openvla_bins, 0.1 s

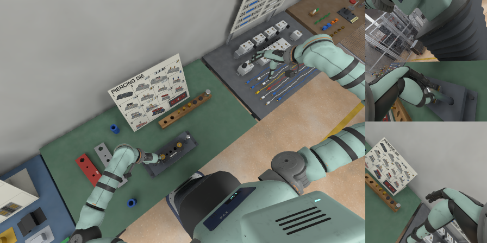R 318 -213 690, -8 36 93, -61 -76 24, 81, tips 13 -10 103, 20 89 104, 5 90 105. L -142 196 837, -6 36 93, -99 9 -10, 9, tips 12 -28 104, 20 -49 106, 5 -50 104. Base. Camera 1844, 8 -36 -93

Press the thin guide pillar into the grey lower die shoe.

128 128 128 128 128 128 255 128 128 128 128 128 128 128 128 128 128 129 130 128 128 128 0 128 127 128 128 128 128 128 128 128 128 128 128
